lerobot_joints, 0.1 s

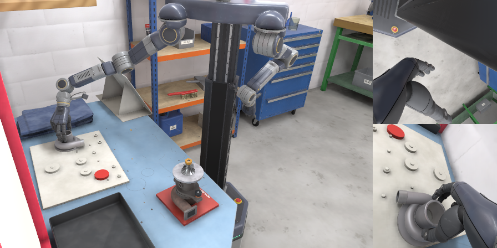R joints 81 57 -65 23 96 -65 -93, 370 -647 69, 2 0 -100, 96 29 2, 68, tips 15 6 124, 24 88 125, 6 88 125, -10 40 66, -21 39 60. L joints -17 -62 -17 120 0 -103 0, -148 184 150, -91 39 -14, -2 29 96, 96, tips 15 12 123, 21 -106 124, 4 -106 125, -13 -107 122, -28 -104 102. Torso joints 676. Base. Camera 1377 268 869, -83 -25 -50, -31 95 3
{"right_j1.pos": 81.2, "right_j2.pos": 57.2, "right_j3.pos": -64.5, "right_j4.pos": 23.1, "right_j5.pos": 95.6, "right_j6.pos": -64.6, "right_j7.pos": -92.6, "right_grip.pos": 70, "right_thumb_x.pos": 15.3, "right_thumb_y.pos": 5.7, "right_thumb_z.pos": 124.1, "right_index_x.pos": 24.0, "right_index_y.pos": 88.3, "right_index_z.pos": 125.1, "right_middle_x.pos": 5.9, "right_middle_y.pos": 88.2, "right_middle_z.pos": 125.2, "right_ring_x.pos": -9.9, "right_ring_y.pos": 40.0, "right_ring_z.pos": 65.8, "right_little_x.pos": -21.4, "right_little_y.pos": 39.1, "right_little_z.pos": 59.7, "left_j1.pos": -17.1, "left_j2.pos": -62.4, "left_j3.pos": -17.0, "left_j4.pos": 119.6, "left_j5.pos": -0.4, "left_j6.pos": -102.9, "left_j7.pos": 0.1, "left_grip.pos": 100, "left_thumb_x.pos": 15.1, "left_thumb_y.pos": 12.0, "left_thumb_z.pos": 123.1, "left_index_x.pos": 21.1, "left_index_y.pos": -105.7, "left_index_z.pos": 124.2, "left_middle_x.pos": 4.0, "left_middle_y.pos": -106.2, "left_middle_z.pos": 125.3, "left_ring_x.pos": -12.5, "left_ring_y.pos": -106.9, "left_ring_z.pos": 121.5, "left_little_x.pos": -28.1, "left_little_y.pos": -104.4, "left_little_z.pos": 102.2, "t1.pos": 676.2, "forward.pos": 0.0, "left.pos": 0.0, "turn_left.pos": 0.0}

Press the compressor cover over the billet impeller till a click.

{"right_j1.pos": 81.0, "right_j2.pos": 57.2, "right_j3.pos": -64.4, "right_j4.pos": 22.8, "right_j5.pos": 95.6, "right_j6.pos": -64.5, "right_j7.pos": -92.7, "right_grip.pos": 70, "right_thumb_x.pos": 15.4, "right_thumb_y.pos": 6.0, "right_thumb_z.pos": 124.1, "right_index_x.pos": 24.1, "right_index_y.pos": 88.1, "right_index_z.pos": 125.1, "right_middle_x.pos": 5.9, "right_middle_y.pos": 88.0, "right_middle_z.pos": 125.2, "right_ring_x.pos": -9.9, "right_ring_y.pos": 39.9, "right_ring_z.pos": 65.7, "right_little_x.pos": -21.2, "right_little_y.pos": 39.1, "right_little_z.pos": 59.9, "left_j1.pos": -17.1, "left_j2.pos": -62.4, "left_j3.pos": -17.0, "left_j4.pos": 119.6, "left_j5.pos": -0.4, "left_j6.pos": -102.9, "left_j7.pos": 0.1, "left_grip.pos": 100, "left_thumb_x.pos": 15.1, "left_thumb_y.pos": 12.0, "left_thumb_z.pos": 123.1, "left_index_x.pos": 21.1, "left_index_y.pos": -105.7, "left_index_z.pos": 124.2, "left_middle_x.pos": 4.0, "left_middle_y.pos": -106.2, "left_middle_z.pos": 125.3, "left_ring_x.pos": -12.5, "left_ring_y.pos": -106.9, "left_ring_z.pos": 121.5, "left_little_x.pos": -28.1, "left_little_y.pos": -104.4, "left_little_z.pos": 102.2, "t1.pos": 676.2, "forward.pos": 0.0, "left.pos": 0.0, "turn_left.pos": 0.0}
